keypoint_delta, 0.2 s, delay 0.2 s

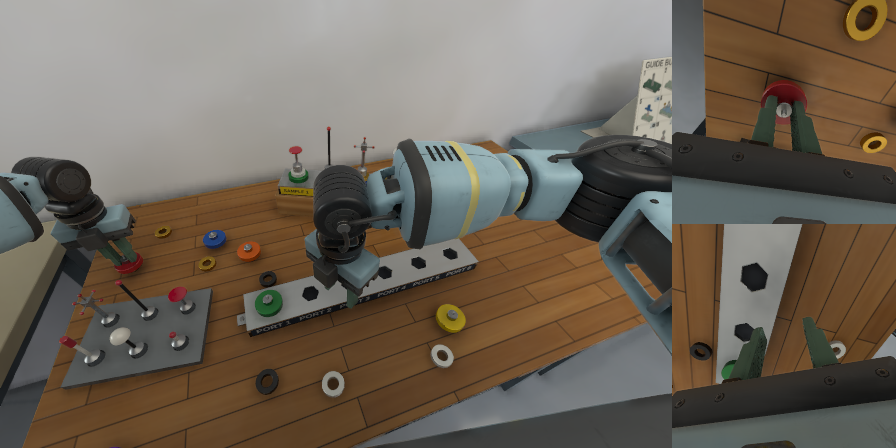R 9 428 259, 1 100 0, 74 -1 -67, 43. L -463 475 370, 1 100 0, 94 -1 35, 17. Base. Head -8 45. Camera 518, 0 71 71, 100 0 0

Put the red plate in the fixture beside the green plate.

R597511495499500497504499501 L555454488485501495517500507 B500500500
